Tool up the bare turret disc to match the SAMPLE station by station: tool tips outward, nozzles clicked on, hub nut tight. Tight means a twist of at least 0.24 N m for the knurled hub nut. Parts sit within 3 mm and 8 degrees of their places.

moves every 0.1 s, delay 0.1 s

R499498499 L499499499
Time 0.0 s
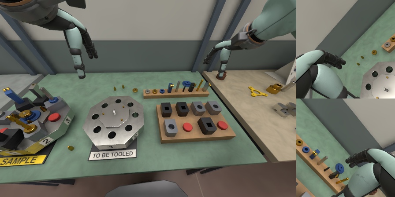C547 R565551332500600500489500599081t513490603i518589604m503589605e625533268 L467535306500600500511500401081t513510603i518411604m503410605e399508261 E494537

hold
Ri501500500
R500499498m501500500 L500498498
Ri502500500m502500500
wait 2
L499499499
hold
R499498499
R499494498 L500495498e501491494
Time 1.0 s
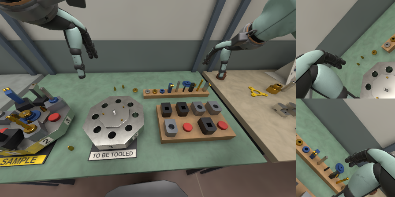C547 R565551332500600500489500599081t513490603i520589604m505589605e625533268 L467535305500600500511500401081t513510603i518411604m503410605e400508261 E494537

R500487497501500500500e499489498 L500488497501500500500e502477484
R500482497e499482497 L499482496e502470482
R500483497e498482498 L499483497e503473486
R499491500e498489501 L499491499e503483492
R499500502499500500500e498498503 L499499502499500500500e501495498
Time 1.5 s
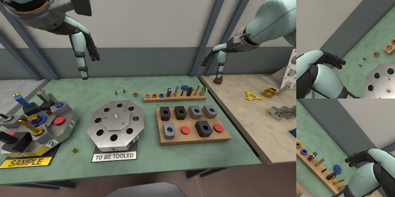C545 R565552336500600501489499599081t513490603i520589604m505589605e624533271 L466536309500600501511501401081t513510603i518411604m503410605e400503258 E494537

Le501499500
L499499501
hold
hold
B500500503
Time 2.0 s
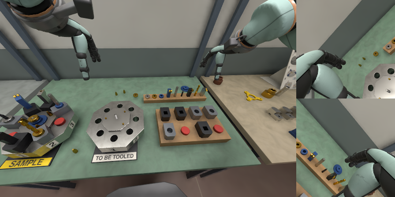C546 R565553336500600500489500599081t513490603i520589604m505589605e624533270 L466536310500600500511500401081t513510603i518411604m503410605e401503256 E494537

B498500511
B496500522
B495500533
B494500544
B493500554
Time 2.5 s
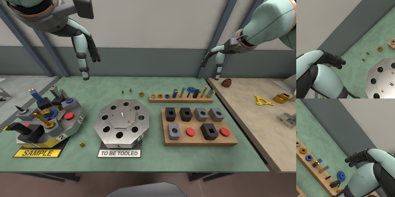C546 R565553336500600500489500599081t513490603i520589604m505589605e624533270 L466536309500600500511500401081t513510603i518411604m503410605e400503256 E494537

B491500561
B490499567
B490499572
B489500575
B489500576
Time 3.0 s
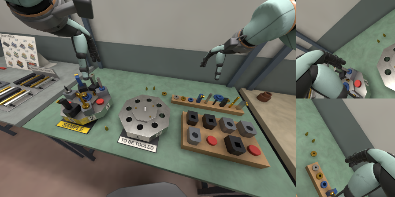C545 R565553336500600500489500599081t513490603i520589604m505589605e624533270 L466536310500600500511500401081t513510603i518411604m503410605e400503256 E494537

B489499574
B489499572
B490500567
B492500560
B493500552
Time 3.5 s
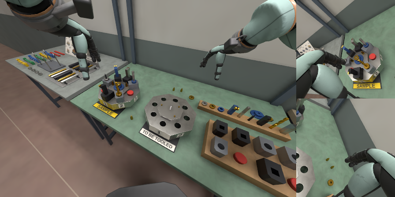C545 R565553336500600500489500599081t513490603i520589604m505589605e624533271 L466536310500600500511500401081t513510603i518411604m503410605e401503257 E494537

B494500543
B495500532
B497500521
B499500510
hold
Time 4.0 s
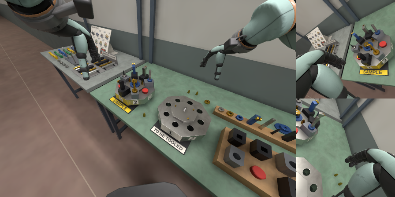C545 R565553336500600500489500599081t513490603i520589604m505589605e624533271 L466536310500600500511500401081t513510603i518411604m503410605e401503257 E494537

hold
hold
R499498498
hold
hold
